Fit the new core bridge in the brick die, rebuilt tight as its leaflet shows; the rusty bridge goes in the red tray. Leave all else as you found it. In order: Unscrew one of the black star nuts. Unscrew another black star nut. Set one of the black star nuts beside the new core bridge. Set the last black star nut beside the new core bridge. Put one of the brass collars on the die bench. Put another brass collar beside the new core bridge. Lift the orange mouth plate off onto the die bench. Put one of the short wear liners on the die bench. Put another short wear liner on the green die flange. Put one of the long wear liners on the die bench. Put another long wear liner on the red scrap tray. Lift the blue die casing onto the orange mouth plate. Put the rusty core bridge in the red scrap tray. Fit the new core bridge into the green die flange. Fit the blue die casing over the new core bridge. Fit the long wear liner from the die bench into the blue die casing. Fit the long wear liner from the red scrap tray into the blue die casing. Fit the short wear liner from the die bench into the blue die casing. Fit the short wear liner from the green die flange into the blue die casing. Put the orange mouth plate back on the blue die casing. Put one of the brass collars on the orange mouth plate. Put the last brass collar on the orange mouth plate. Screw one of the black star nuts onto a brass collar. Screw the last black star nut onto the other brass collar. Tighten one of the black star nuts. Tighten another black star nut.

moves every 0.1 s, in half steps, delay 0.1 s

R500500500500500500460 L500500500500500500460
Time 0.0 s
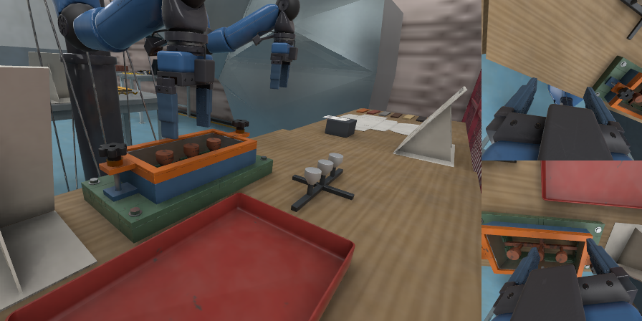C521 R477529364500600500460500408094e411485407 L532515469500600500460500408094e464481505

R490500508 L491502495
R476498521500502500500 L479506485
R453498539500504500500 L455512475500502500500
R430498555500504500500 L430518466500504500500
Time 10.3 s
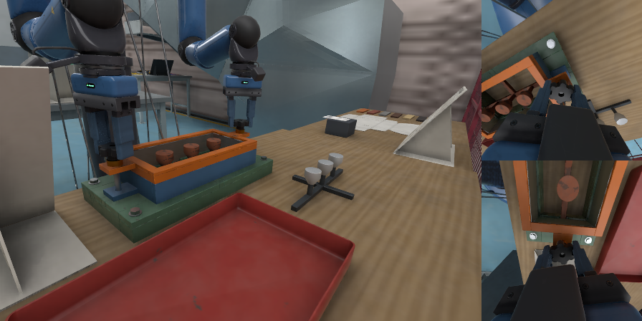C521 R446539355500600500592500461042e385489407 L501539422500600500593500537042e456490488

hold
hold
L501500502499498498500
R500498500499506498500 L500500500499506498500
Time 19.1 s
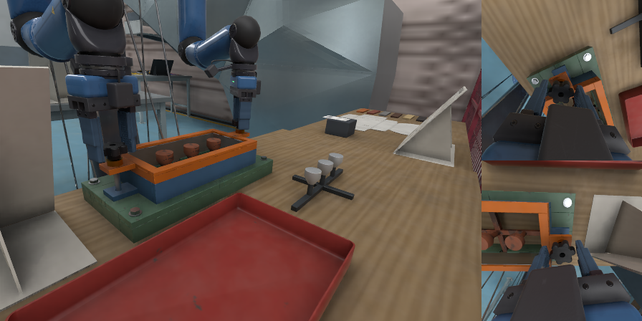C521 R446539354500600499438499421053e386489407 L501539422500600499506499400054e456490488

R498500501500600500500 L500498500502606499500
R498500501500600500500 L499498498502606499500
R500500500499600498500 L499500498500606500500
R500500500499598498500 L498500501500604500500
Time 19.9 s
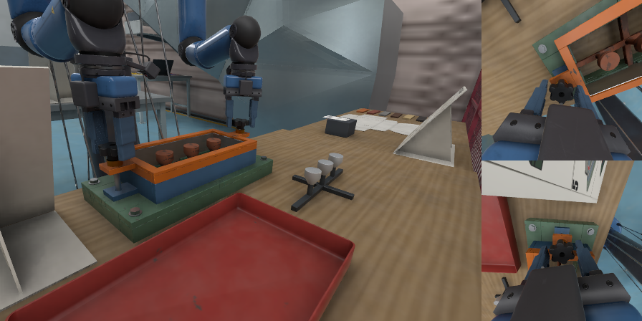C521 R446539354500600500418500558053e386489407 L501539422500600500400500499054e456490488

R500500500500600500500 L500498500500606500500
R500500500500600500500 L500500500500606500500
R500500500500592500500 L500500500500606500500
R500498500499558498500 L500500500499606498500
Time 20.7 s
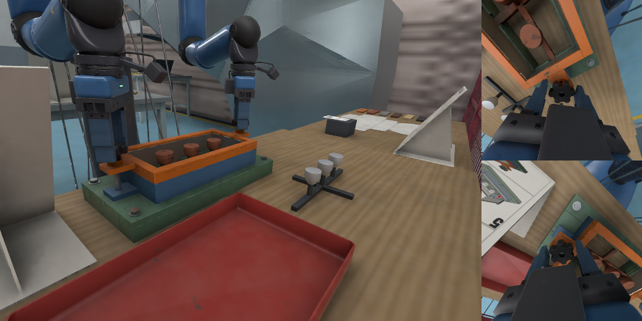C521 R445539354500600500488500599053e386489407 L501539422500600500501500600054e456490488

L500500500500520500500
hold
R500500500500500500460 L500500500500500500460
R500500500500500500460 L500500500500500500460
R500500500500500500460 L500500500500500500460
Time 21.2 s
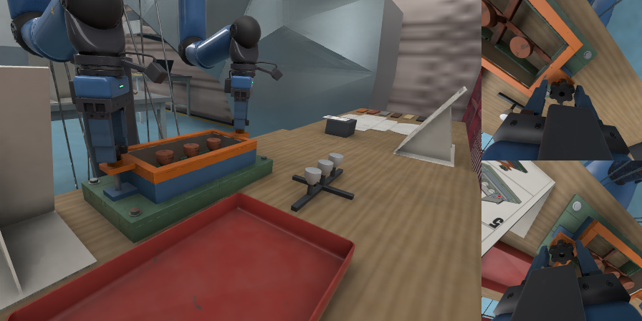C521 R446539354500600500488500599053e386489407 L501539422500600500510500599054e456490488

hold
R500498500500500500460 L500498500500500500460
R500498500500500500490 L500498500500500500490
R500498500500500500490 L500498500500500500490
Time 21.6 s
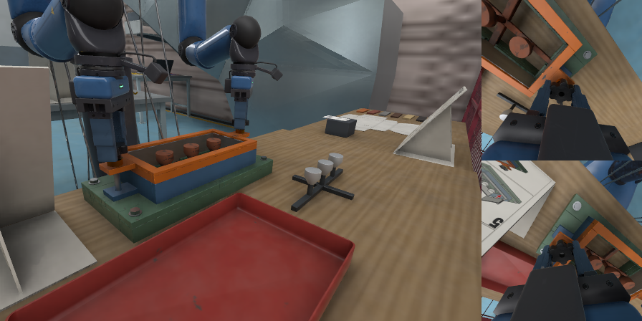C521 R446539354500600500488500599042e386489407 L501539422500600500510500599042e456490488

R500498500500500500490 L500498500500500500490
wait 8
R500496500 L500496500
hold
hold
R500496500500458500500 L500496500500454500500
R500496500500416500500 L500496500500410500500
R500496500500402500500 L499496498500396500500
R500496500500400500500 L499496498500396500500
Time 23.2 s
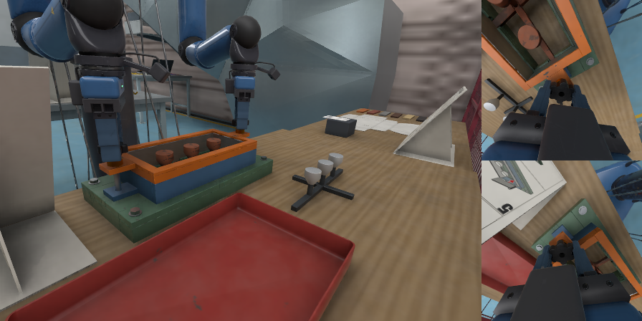C521 R446539354500600500450500586042e386489407 L501539422500600500467500595042e456490488

R500496500500400500500 L499496498497394500500
R500496500500400500500 L500496497497394500500
R500496500500400500500 L500496497498394501500
R500496500500400500500 L500496497497394500500
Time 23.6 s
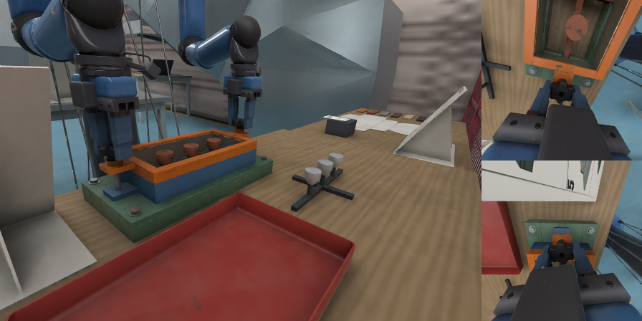C521 R446539354500600500404500527042e386489407 L501539422500600500409500542042e456490488

R500496500498400501500 L500496497497394500500
R500496500498400501500 L500496497497394500500
R500496500498400501500 L500496497497394500500
R500496500498400501500 L500496497497394500500
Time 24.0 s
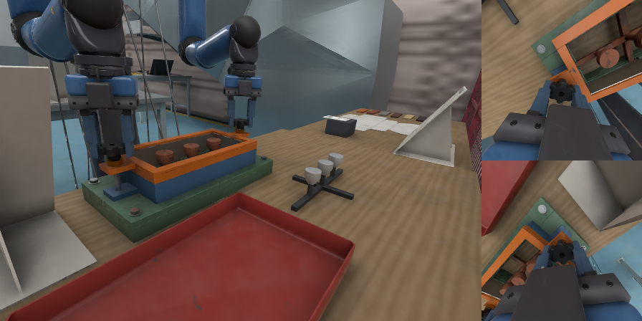C521 R446539354500600500411500454042e386489407 L501539422500600500407500464042e456490488

R500496500498400501500 L500496497499394498500
R500496500498400501500 L502496499499396498500
R500496500498400501500 L503496498497396500500
R500496500498400501500 L503496498499394498500
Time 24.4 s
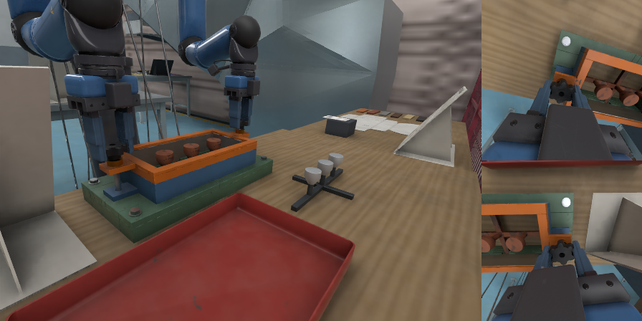C521 R446539354500600500468500405042e386489407 L501539422500600500461500408042e456490488

R500496500498400501500 L503496498499394498500
R500496500497400500500 L502496499499394498500
R500496500497400500500 L502496499499394498500
R500496500499400498500 L502496499499394498500
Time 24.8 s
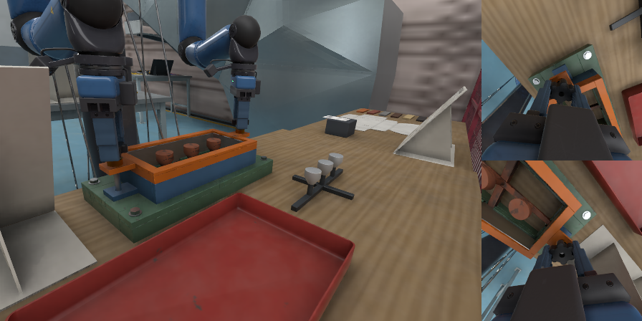C521 R446539354500600500542500409042e386489407 L501539422500600500540500408042e456490488

R500496500499400498500 L502496499499394498500
R500496500499408498500 L503496500499394498500
R500496500499442498500 L503496500499394498500
L503496500499394498500
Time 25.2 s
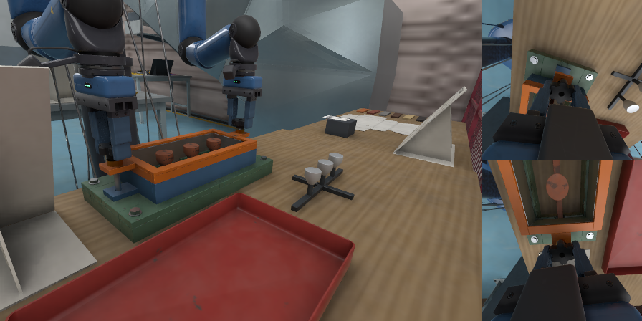C521 R446539354500600500591500458042e386489407 L501539422500600500594500465042e456490488

L502496499499394498500
R500496500499500498514 L500496500499402498514
R500496500499500498512 L500496500499438498512
hold
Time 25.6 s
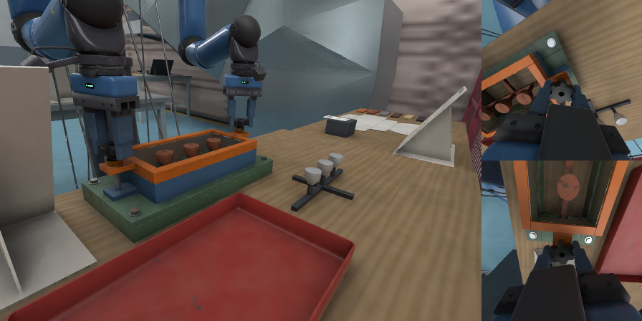C521 R446539354500600500592500461042e386489407 L501539422500600500593500538042e456490488

hold
R498500501500500500500 L500496500500500500500
L500500503500500500500
R500500500500506500500 L501502502500508500500
